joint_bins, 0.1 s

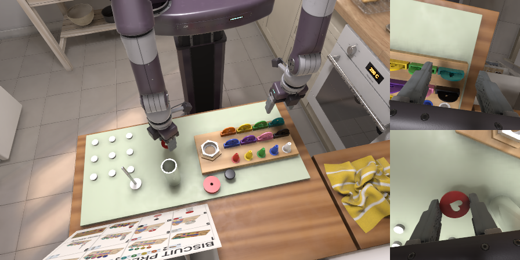R joints 6 43 38 88 -5 11 59, 419 -228 85, 1 -2 -100, 87 50 0, 45. L joints -3 34 44 88 0 21 2, 387 172 117, -12 1 -99, 1 100 0, 69. Torso joints 897. Base. Camera 824 -169 776, -53 5 -85, 19 98 -6

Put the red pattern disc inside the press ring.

112 132 125 121 128 134 143 114 128 128 128 128 128 128 128 188 128 128 128 128
